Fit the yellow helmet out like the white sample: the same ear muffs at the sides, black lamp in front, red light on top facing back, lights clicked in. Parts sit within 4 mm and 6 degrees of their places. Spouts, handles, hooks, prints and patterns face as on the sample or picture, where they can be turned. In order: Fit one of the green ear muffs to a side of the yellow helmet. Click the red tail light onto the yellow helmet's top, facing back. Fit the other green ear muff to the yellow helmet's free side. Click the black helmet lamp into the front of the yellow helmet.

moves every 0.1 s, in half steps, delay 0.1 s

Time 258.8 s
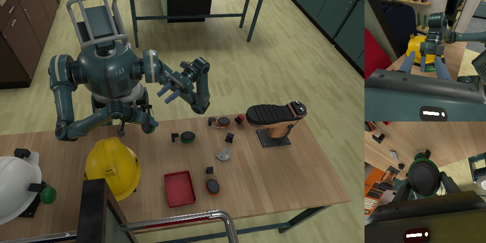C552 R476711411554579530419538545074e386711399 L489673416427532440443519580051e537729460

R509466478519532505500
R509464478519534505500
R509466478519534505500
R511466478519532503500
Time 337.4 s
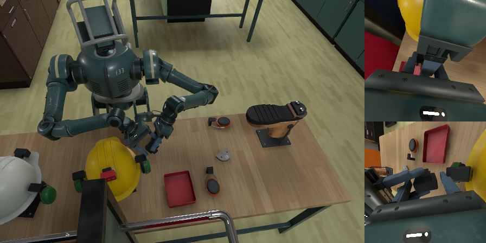C552 R481720383564575482428551454068e374700394 L478716383455575451475541587039e546709461

R500500502500500500460
R500500500500500500460
R500498500500500500490
R500498500500500500490
R500498500500500500490
hold
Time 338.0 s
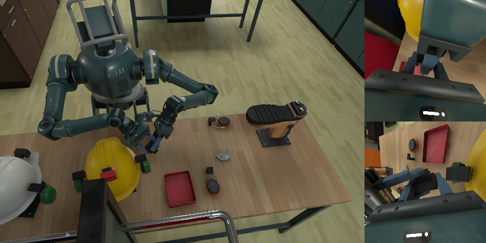C552 R481720383564575482428551454051e374700394 L478716383455575451475541587039e546709461

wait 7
L500500500500500500517
hold
hold
hold
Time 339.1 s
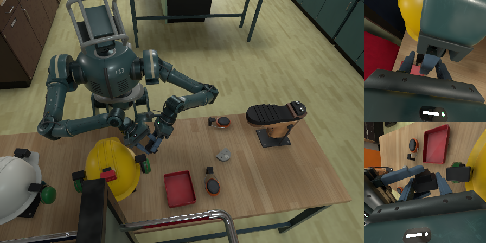C552 R481720383564575482428551454051e374700394 L478716383455575451475541587055e546709461

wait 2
L505492505
L514478514
L525460526
L530450534
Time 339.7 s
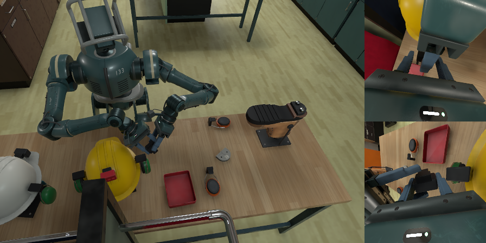C552 R481720383564575482428551454051e374700394 L480713385455575451474541587056e547707464

R490494512500500502500 L530448536
R471488533501502508500 L527454530
R454480552504502513500 L518468521
R440478567505502517500 L510484511
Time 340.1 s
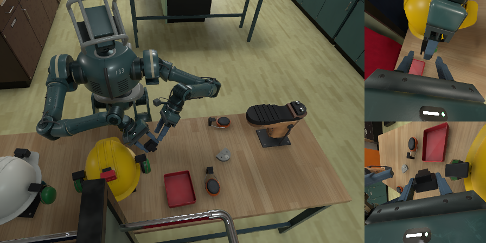C552 R478718387561577482425549455051e372698393 L486703392455575451474542587056e550703469

R433476572508502521500
R429478572508502523500
R425480571508500523500
R420484566508502525500
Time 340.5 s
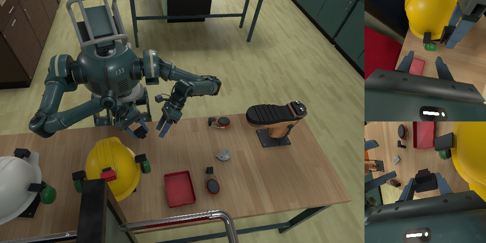C552 R466714400551584485419542458051e369693392 L487702393455575451475541587056e550702469

R412488557509502529500
R406494546511502533500
R403506526512504535500e464470502
R405518503512504535500e452468504
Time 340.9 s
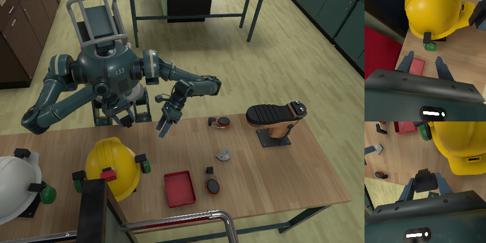C552 R448711412534593489412528461051e364687392 L487702393455575451475541587056e550702469

R411528478512504535500e446468507
R420538456511502533500e444480507
R435540448509502529500e457486507
R454532453506502521500e473484507
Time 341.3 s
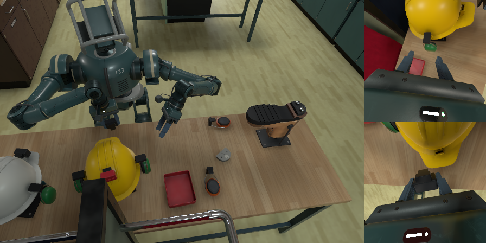C552 R428718407509600498406507466051e351681394 L487702393455575451475541587056e550702469

R472522466504502513500e483486505 L500500500
R487512482e488496502
R495508493e496502501
hold
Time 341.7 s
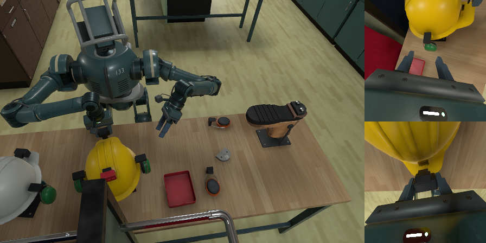C552 R422722401500600500406500467051e349679394 L487702392455575451474541587056e550702469

R502504500
hold
R500502500
hold
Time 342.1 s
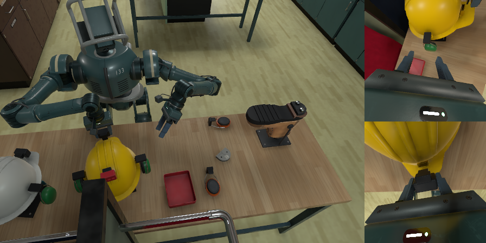C552 R422723401500600500406500467051e349680394 L487702392455575451475541587056e550702469

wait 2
R502502498
R503506493502500502500
R503510491504500501500
R503510493
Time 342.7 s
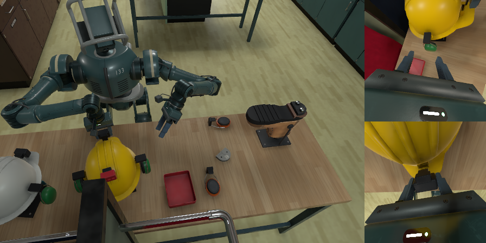C552 R423724400500600502406500467051e349681394 L487702392455575451475541587056e550702469

R501508496502502500500
R502506498
hold
hold
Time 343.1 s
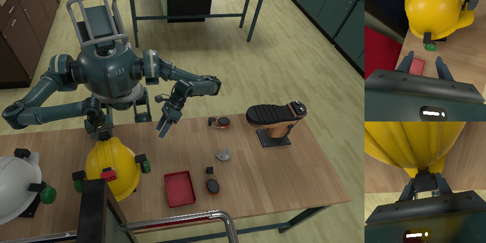C552 R423725399500600503405501467051e349681394 L487702392455575451475541587056e550702469

hold
R500504500
R500508500
R498510500
R500510500
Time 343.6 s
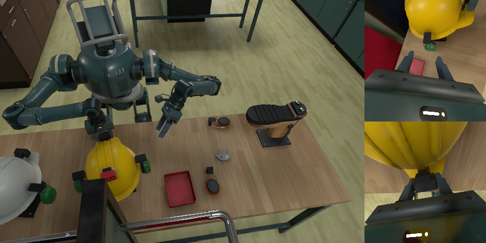C552 R423727399500600503405501467051e349682394 L487702392455575451475541587056e550702469

R500512500
R500512500
R500514500
R500514500
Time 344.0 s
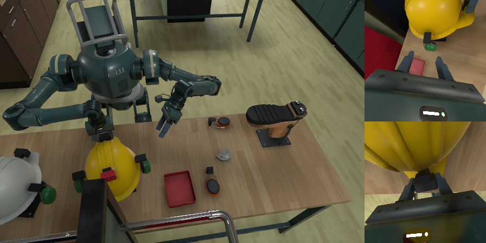C552 R423729399500600503405501467051e349683394 L487702393455575451475541587056e550702469

R500510500
hold
hold
hold
R500506502498500498500
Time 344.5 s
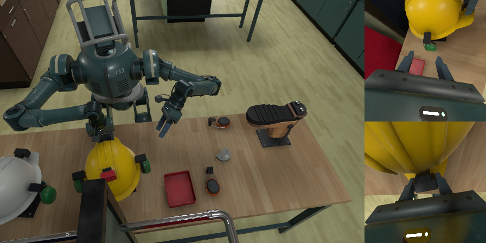C552 R423731399500600503406501467051e349684394 L487702392455575451475541587056e550702469

R500514502494500499500
R498520502493500497500
R499520504493500497500
R499522504
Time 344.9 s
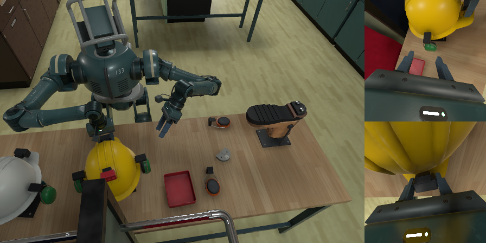C552 R423733399502600497406501467051e348685394 L487702393455575451475541587056e550702469

R498524502498500500500
R498520502
hold
R498514502
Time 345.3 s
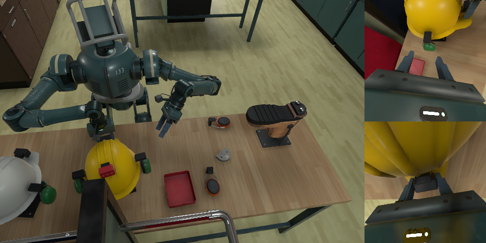C552 R423735400503600495406501467051e347686394 L487702393455575451475541587056e550702469

hold
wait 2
R498520500
R498526500
R498526500
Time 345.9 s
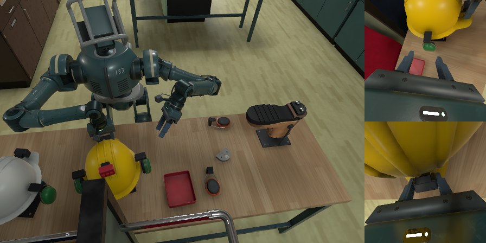C552 R423736400503600495406501467051e347686394 L487702393455575451475541587056e550702469

R500522500507500503500
hold
hold
R500524498
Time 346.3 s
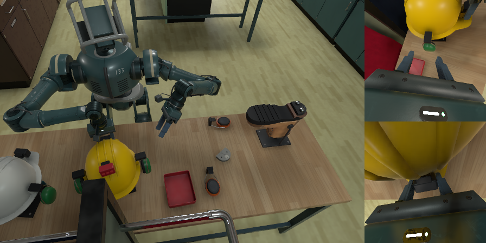C552 R423736400502600496406501467051e347687394 L487702393455575451475542587056e550702469

R500526498
R500528498
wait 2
R502514498
R502502498507500503500
R501490496511500504500
R501478494513500504500
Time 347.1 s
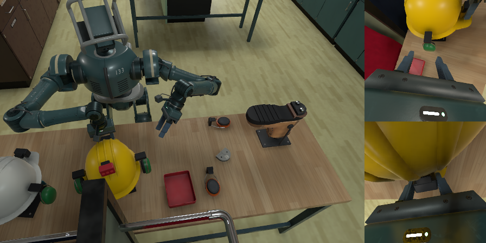C552 R423736400501600498406501467051e348687394 L487702393455575451475541587056e550702469

R501476496
R502476498
R502484498496500499500
hold
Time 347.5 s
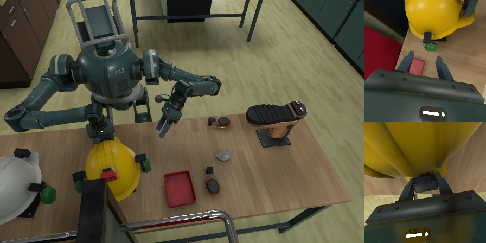C552 R423732399499600504406501467052e349685393 L487702392455575451474541587056e550702469

hold
hold
R500502500
R500506500496500499517
R500506500
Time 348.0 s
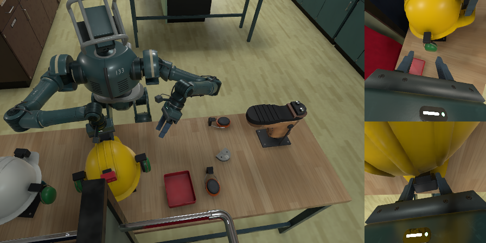C552 R423732399500600503406501467051e349685394 L487702392455575451475541587056e550702469

hold
hold
hold
hold
hold
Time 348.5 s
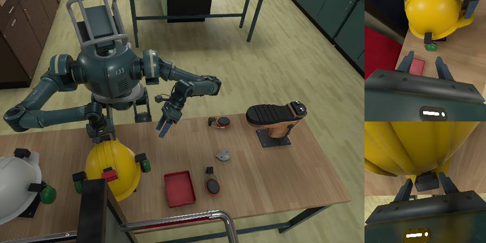C552 R423733399500600502406501467068e349685394 L487702393455575451475541587056e550702469

hold
R500502500
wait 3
R500474500
R500446500
R499424506
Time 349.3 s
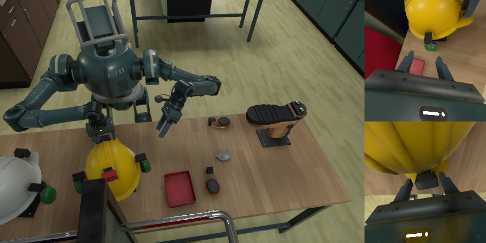C552 R423727399500600502406501467068e349683394 L487702392455575451475541587056e550702469

R497418517e505448507
R494420535500500502500e498428514
R492428550e497430517
R490442552
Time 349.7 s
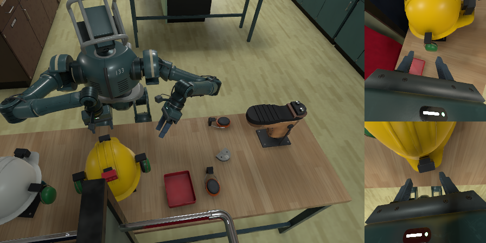C552 R422711405500600502405500467068e349670396 L487702393455575451475541587056e550702469

R491458542
R494478523
hold
hold
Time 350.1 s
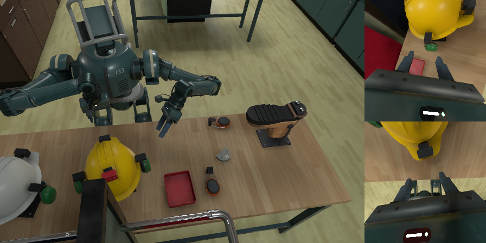C552 R421705411500600502405500467068e349666397 L487702393455575451475541587056e550702469

hold
hold
hold
hold
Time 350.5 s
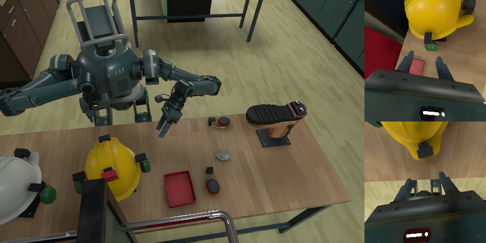C552 R421705411500600503405500467068e349666397 L487702393455575451475541587056e550702469

hold
hold
hold
hold
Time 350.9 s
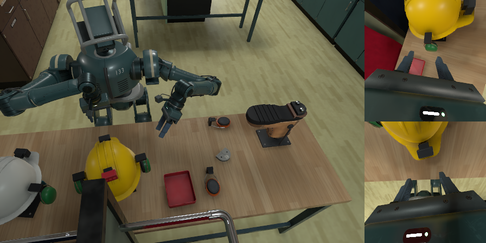C552 R421705411500600503405500467068e349666397 L487702393455575451475541587056e550702469

done
